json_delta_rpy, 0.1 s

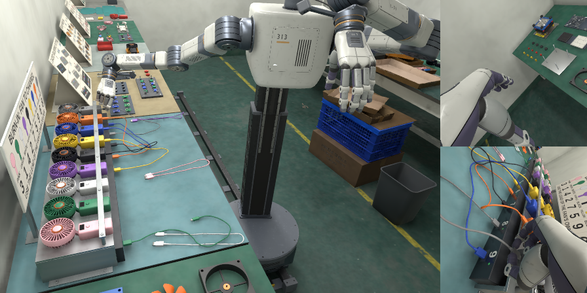R -91 -748 93, 18 -31 -93, 96 27 9, 2, tips 18 35 106, 18 58 108, 7 45 63, -10 43 56, -22 41 51. L 607 -15 498, 0 0 -100, -100 0 0, 96, tips 15 12 123, 21 -106 124, 4 -106 125, -13 -107 122, -28 -104 102. Base. Camera 1285 -321 791, -84 6 -54, 4 100 5

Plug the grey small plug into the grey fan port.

{"right": {"position": {"x": -0.3, "y": -0.4, "z": 0.0}, "grip": 0.00, "thumb": {"thumb_x": 0.2, "thumb_y": 1.6, "thumb_z": -1.0}, "index": {"index_x": 0.1, "index_y": -1.5, "index_z": -1.0}}}
